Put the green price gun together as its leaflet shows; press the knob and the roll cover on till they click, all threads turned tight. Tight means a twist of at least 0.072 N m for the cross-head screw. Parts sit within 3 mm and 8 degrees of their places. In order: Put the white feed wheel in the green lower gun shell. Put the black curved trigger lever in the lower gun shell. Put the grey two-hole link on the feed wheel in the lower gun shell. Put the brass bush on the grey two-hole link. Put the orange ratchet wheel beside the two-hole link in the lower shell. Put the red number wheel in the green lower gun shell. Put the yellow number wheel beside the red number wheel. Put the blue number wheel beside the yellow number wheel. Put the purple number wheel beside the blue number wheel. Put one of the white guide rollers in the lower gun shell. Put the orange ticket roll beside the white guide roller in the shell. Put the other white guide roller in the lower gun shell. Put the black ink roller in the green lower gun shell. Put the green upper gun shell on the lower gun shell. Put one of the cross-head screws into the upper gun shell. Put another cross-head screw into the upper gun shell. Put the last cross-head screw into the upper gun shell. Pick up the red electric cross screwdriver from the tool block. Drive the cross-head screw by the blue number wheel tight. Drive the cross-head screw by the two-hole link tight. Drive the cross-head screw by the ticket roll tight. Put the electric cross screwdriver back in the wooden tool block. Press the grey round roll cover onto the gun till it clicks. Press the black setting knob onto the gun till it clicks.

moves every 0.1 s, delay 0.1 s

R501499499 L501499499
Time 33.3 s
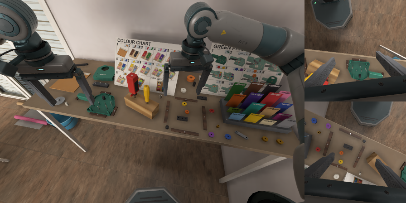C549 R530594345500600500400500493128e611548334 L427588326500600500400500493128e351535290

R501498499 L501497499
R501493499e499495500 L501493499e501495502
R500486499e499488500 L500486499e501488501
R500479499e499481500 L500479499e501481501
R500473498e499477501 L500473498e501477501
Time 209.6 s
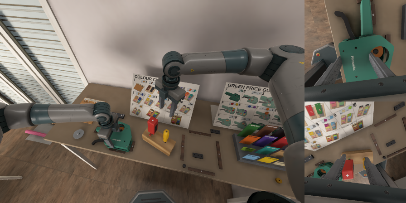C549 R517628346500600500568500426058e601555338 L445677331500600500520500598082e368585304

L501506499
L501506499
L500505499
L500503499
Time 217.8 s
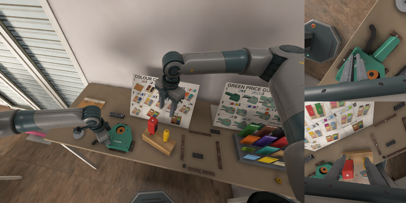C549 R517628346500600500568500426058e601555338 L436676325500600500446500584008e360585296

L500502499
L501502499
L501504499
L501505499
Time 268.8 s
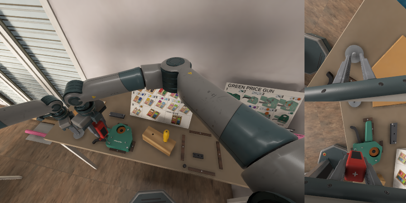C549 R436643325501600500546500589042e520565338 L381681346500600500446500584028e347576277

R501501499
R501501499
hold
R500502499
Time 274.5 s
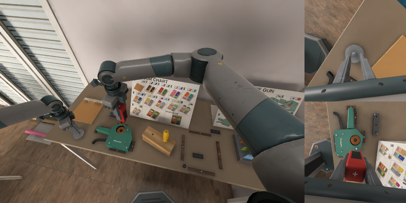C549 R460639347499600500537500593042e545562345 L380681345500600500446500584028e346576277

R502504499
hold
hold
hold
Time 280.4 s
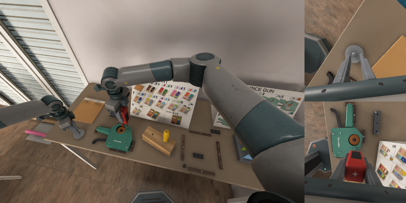C549 R460644347500600500536500593042e545565345 L381681346500600500446500584028e346576277

R501498499500491501500
R501496499
R502487499
R504476498
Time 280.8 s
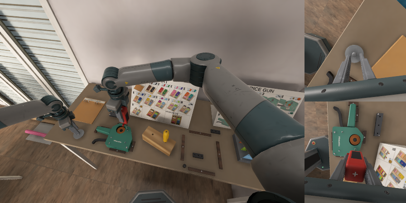C549 R460644347500600500528500596042e545564345 L381681346500600500446500584028e346576277

R514464496500504500500
R527457494500508500500
R543456490500511500500
R555458486500512500500
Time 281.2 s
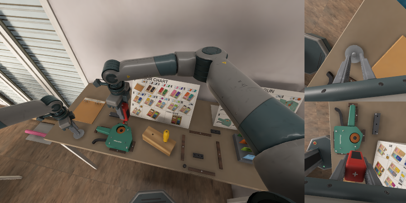C549 R466633346499600500533500595042e554557346 L381681346500600500446500584028e347576277

R564466482499513500500
R568475480499514500500
R565492479499513499500
R558509480499512499500
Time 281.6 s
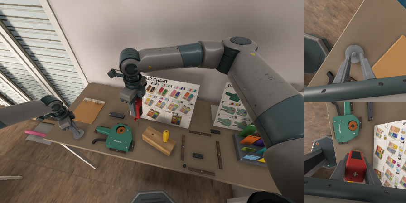C549 R486622341498600501547500588042e574552346 L380681346500600500446500584028e346576277

R542524485499510499500
R526533490500507499500
R513531495500504499500
R505523497
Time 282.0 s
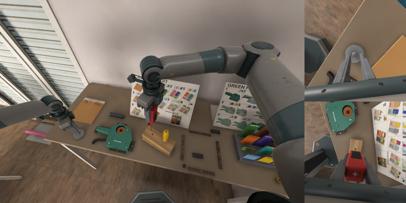C549 R499630337499600500556500583042e584558344 L380681346500600500446500584028e346576277

R502513498
hold
hold
hold
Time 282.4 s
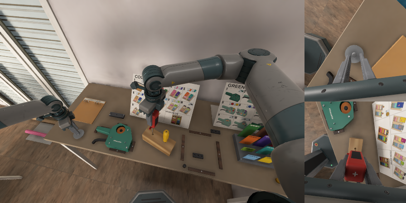C549 R500635336500600500557500582042e584561343 L380681346500600500446500584028e346576277

hold
hold
R501499499
R500501499
R500503499
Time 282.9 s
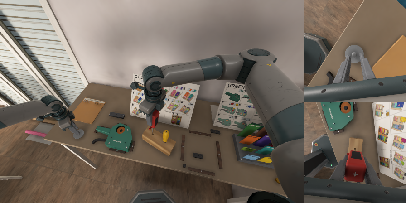C549 R500635337500600500557500582042e584561343 L380681346500600500446500584028e346576277

R500504499
R501504499
R501505499
R501505499
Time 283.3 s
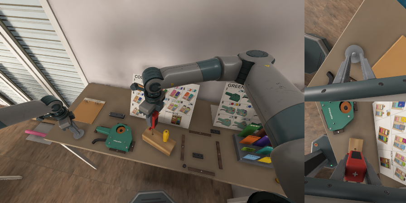C549 R499637337500600500557500582042e584562343 L380681346500600500446500584028e346576277

R501504498
hold
hold
R501498499
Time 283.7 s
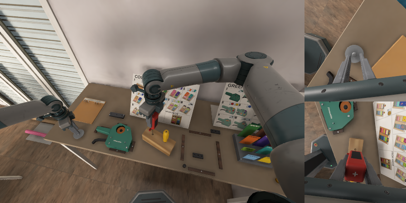C549 R499639337500600500557500582042e584563343 L380681346500600500446500584028e346576277

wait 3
R501506499499500500500e498502500
R501514499e497506500
R501521498
R501524498
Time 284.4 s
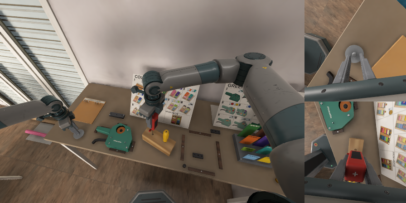C549 R499643337500600499557500582042e583564343 L380681346500600500446500584028e346576277

R502524498
R502521498
R501516499
R501511499
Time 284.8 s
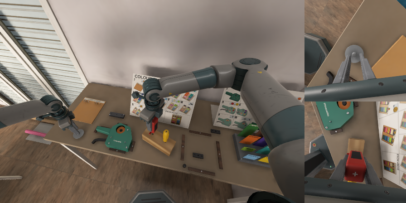C549 R499650337500600500557500582042e583569343 L380681346500600500446500584028e346576277

R501506499
hold
hold
hold
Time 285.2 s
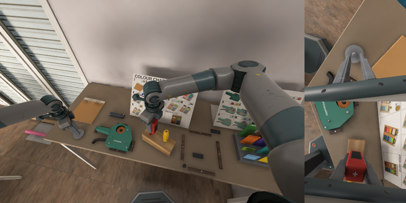C549 R499652337500600499557501582042e583571342 L380681346500600500446500584028e346576277

R501499498500500500512
hold
hold
hold
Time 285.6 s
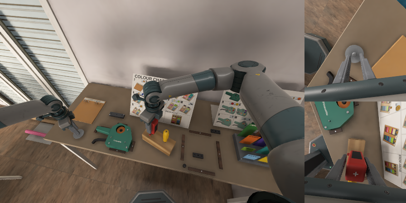C549 R499652337500600499557500582054e583571343 L380681346500600500446500584028e346576277

R501497499 L501500499
R501487500 L500503497
R501473500 L500508495
R501457500 L500509495
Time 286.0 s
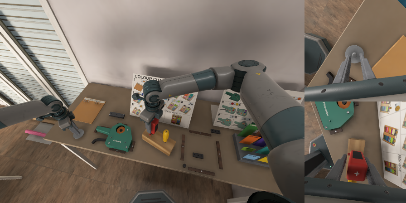C549 R499649337500600499557501582054e583569343 L380682345500600500446500584028e346576276

R501446499 L500509497
R501445499 L500508499
R501451498 L501507499
R501462498e498473502 L501505499
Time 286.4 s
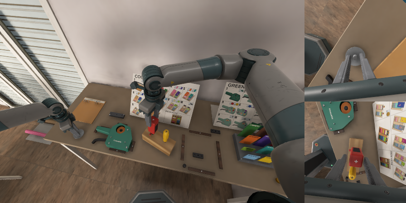C549 R499631337500600500557500582054e584558344 L380686345500600500446500584028e346578277

R501473499e499480501 L502503499e503502504
R501485499
hold
L501499499
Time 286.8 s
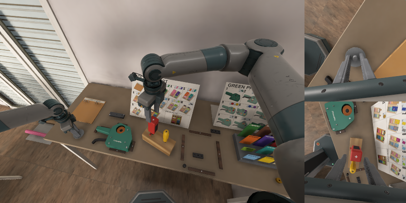C549 R499625337500600500557500582054e584553344 L380687345500600500446500584028e347578277

L501498500500500500472
R501499499
hold
L501499499
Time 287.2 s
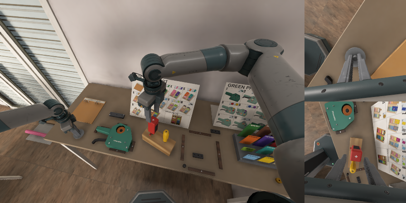C549 R499625337500600499557500582054e584553344 L380687345500600500446500584014e347578277

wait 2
R507489494501501500476 L501486499
R515482488501502500500 L502472499
R530482476501503500500 L508458499
R544493466500504500500 L517452498
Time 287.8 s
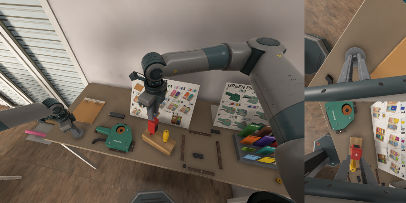C549 R502621334500600500558500582030e588550343 L380682345500600500446500584014e346575275

R554510461500505500500 L535453500
R557527462499505500500 L552459501
R553544467499505500500 L565469502e516498531
R547555472499506500500 L571478503e522500539
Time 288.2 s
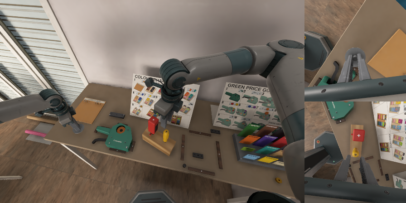C549 R519626323500600501562500578030e605556337 L392667346500600501446499584014e347572281

R540562474499506500500 L574485504e527504543
R534565473500505500500 L575490503
R531566469500505499500e526545475 L576495503
R528565466500505499500 L576499503
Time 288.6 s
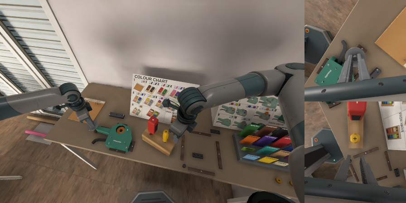C549 R532647314500600500567500574030e616572328 L417662347500600500446500584014e356575294

R526564464500505500500 L573507503
R524561464500505500500 L568515503
R519556469501505500500 L555524502
R514548476501504500500e510530478 L539529500
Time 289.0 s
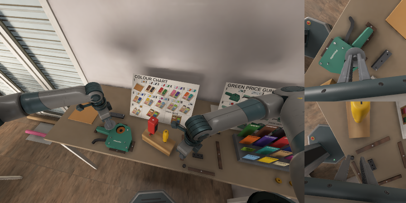C549 R541669303500600499572500570030e622588318 L441666349500600500446500584014e370582308

R507537485 L522527500
R503526492 L509522499
R500514497 L502513500
hold
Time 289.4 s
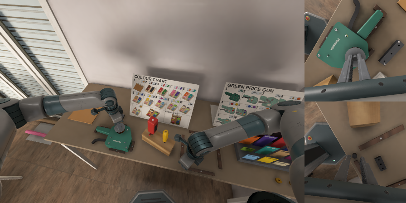C549 R543682298500600500574500568030e623594314 L448674349500600500446500584014e376587310

hold
hold
hold
hold
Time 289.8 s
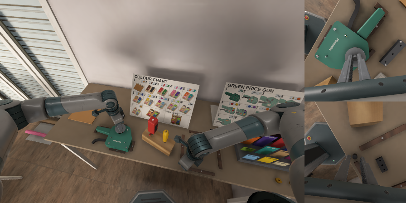C549 R543683298500600500574500568030e623594314 L448676349500600500446500584014e376588310

R499499499
R498499499 L498499499
hold
hold
R499499499
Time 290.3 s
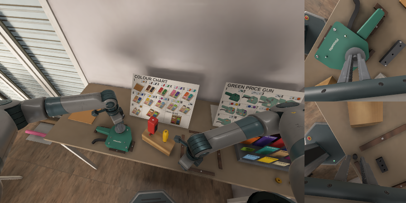C549 R543682298500600500574500568030e623594314 L448675349500600500446500584014e375588310

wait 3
L500500499
hold
L501502499
L501503499
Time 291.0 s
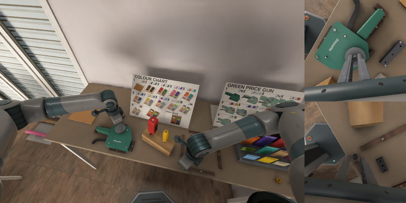C549 R543682298500600500574500568030e623594314 L448676349500600500446500584014e375588310

L500503499
L500502499
L500502499
L500502499
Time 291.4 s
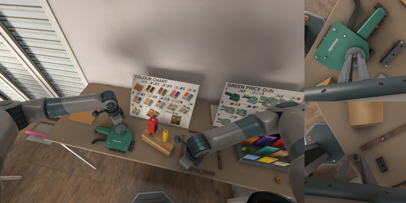C549 R543682298500600500574500568030e623594314 L448677349500600500446500584014e376588310

L500503499
hold
L500503499
L500503499
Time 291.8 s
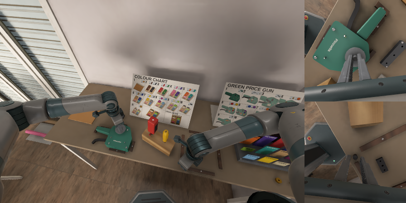C549 R543682298500600500574500568030e623594314 L448678349500600500446500584014e376589310

L500503499
L500503499
L500505499
L500506499
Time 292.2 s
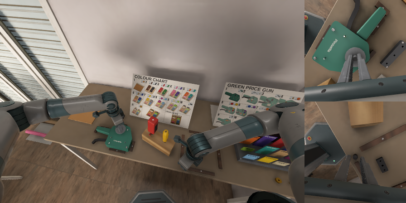C549 R543682299500600500574500568030e623594315 L448679349500600500446500584014e376589310

L500508499
L500509499
L500510499
L500511499
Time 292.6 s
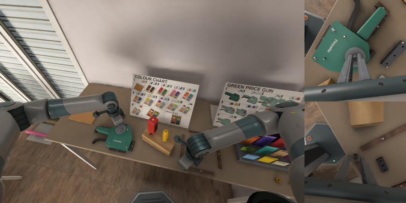C549 R543683299500600500574500568030e623594315 L448679350500600500446500584014e376590310

L500500500
hold
L500499499
hold
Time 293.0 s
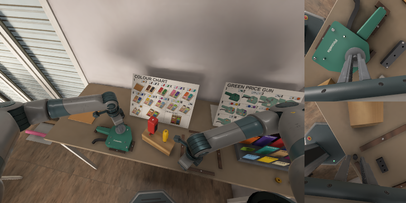C549 R543682299500600500574500568030e623594314 L448679349500600500446500584014e376590310

hold
hold
L500498498
L500497499
L500497499
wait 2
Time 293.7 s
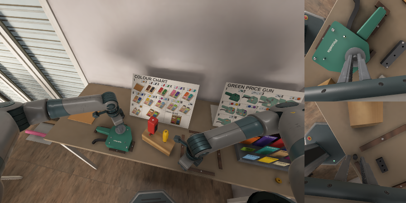C549 R543682298500600500574500568030e623594314 L448679349500600500446500584014e376589309

L500498499500500500510
L500498499500500500505
hold
hold
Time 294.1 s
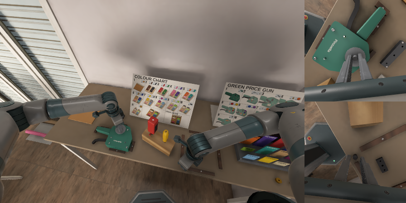C549 R543682298500600500574500568030e623594314 L448678349500600500446500584019e376589309

R500501499 L500498499
R499505499 L500488499
R499509499 L500477499
R499511499 L500473499
R500511498 L500477499
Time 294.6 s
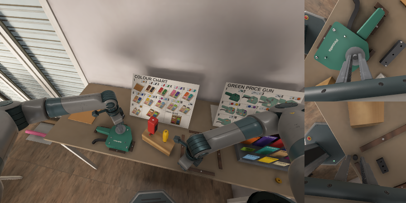C549 R543684298500600500574500568030e622596314 L448674349500600500446500584019e375587310

R500510499 L501485498
R500509499
R500507499 L500497499
R500504499
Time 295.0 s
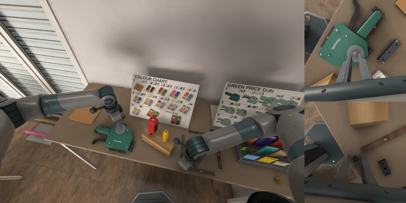C549 R542688298500600500574500568030e622597313 L448669349500600500446500584019e374585310

hold
hold
R500500499500500500470
hold
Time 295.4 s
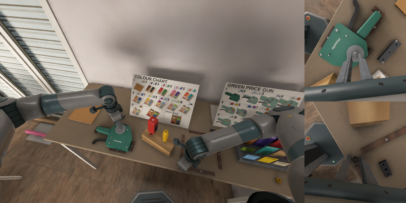C549 R543689298500600500574500568029e622598313 L448669349500600500446500584019e374585310

hold
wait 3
R499486499 L499488501
R498471499e501485508 L498475504
R491456501e494480516 L495460512
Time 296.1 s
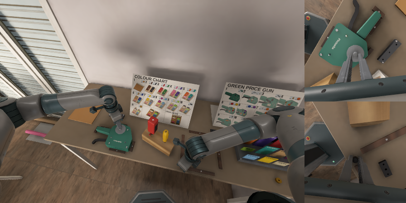C549 R542687298500600500574500568017e623596313 L448668349500600500446500584019e374583310

R481450503e483480525 L493450520
R463451507e462485536 L490445530
R447457511e443490543 L488445537
R434466514e429494545 L486452543
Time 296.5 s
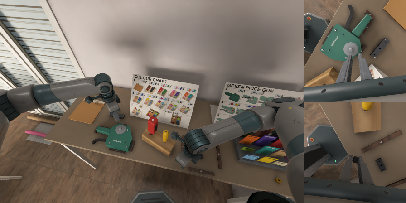C549 R534671300500600500574500568017e612591324 L446651357500600500446500584019e373574313

R428474516e423496540 L485462546
R425480518e422497533 L487479544
R424485518e424497526 L490494538
R424491521501499501500e427497520 L494506526
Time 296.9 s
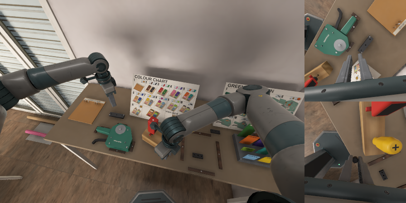C549 R511662305501600500574499568017e586590336 L441640372500600499446501584019e377568317

R424495523501496501500 L497509515
R425501526501489501500 L499508506
R427505528500482501500
R431512530500478501500
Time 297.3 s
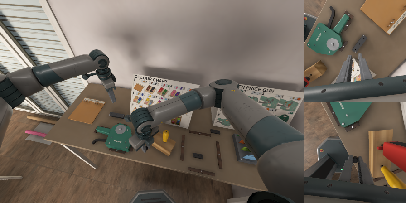C549 R485661314501600500568499573017e561588340 L440643378500600500446501584019e379569318

R436518531501477502500
R448525528501479502500
R461528524501482502500
R477527516501487501500
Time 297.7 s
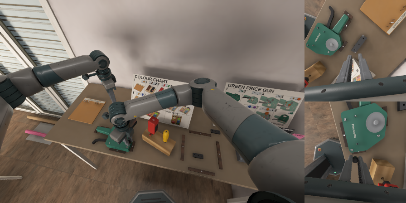C549 R464668323501600499548500588017e545589339 L440643378500600500446500584019e380569318

R489522509501491501500
R497514504501495501500
hold
hold
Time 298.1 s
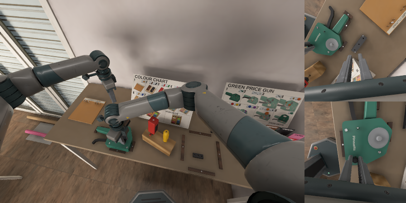C549 R459675327500600500539500592017e542591337 L440643378500600500446500584019e380569318

R501500499
hold
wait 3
R502499498 L503499499
hold
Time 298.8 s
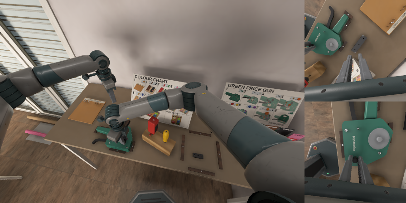C549 R459675327500600500538500592017e542591337 L440643378500600500446500584019e379569318

hold
R502499499
L501498498
hold
hold
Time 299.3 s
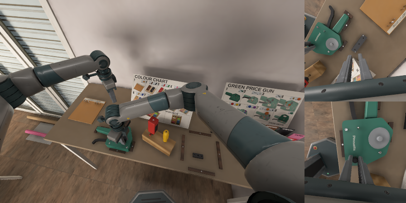C549 R459675327500600500538500592017e542591337 L440643378500600500446500584019e380569318

R501500499
L501499499
R501502499
R500502499
R500503499
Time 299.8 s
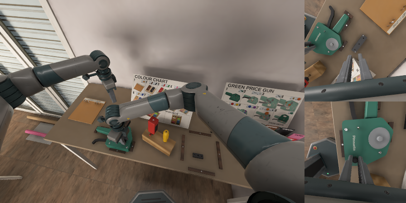C549 R459676327500600500538500592017e542592337 L440643378500600500446500584019e380569318

R501502499
R501502499
R501502499
R501503499
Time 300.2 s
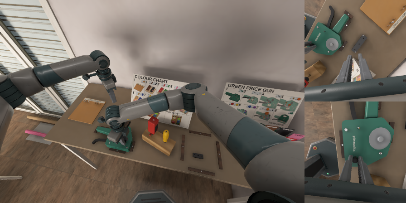C549 R459677327500600500538500592017e542592337 L440643378500600500446500584019e380569318

R501504499
R501505499
R501504499
R501504499
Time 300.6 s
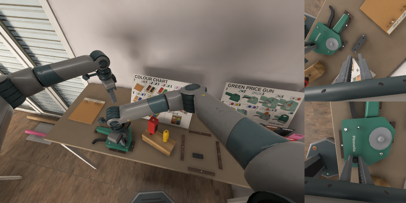C549 R459678327500600500538500592017e541593336 L440643378500600500446500584019e380569318

R501504499
R501506499
R502507499
R502509499
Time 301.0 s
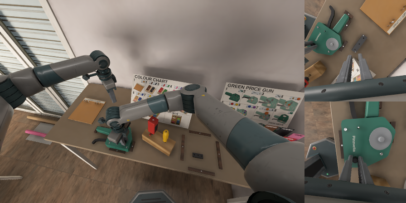C549 R459679327500600500538500592017e541593337 L440643378500600500446500584019e379569319

R501510499
R501511499
R501511499
R502512499
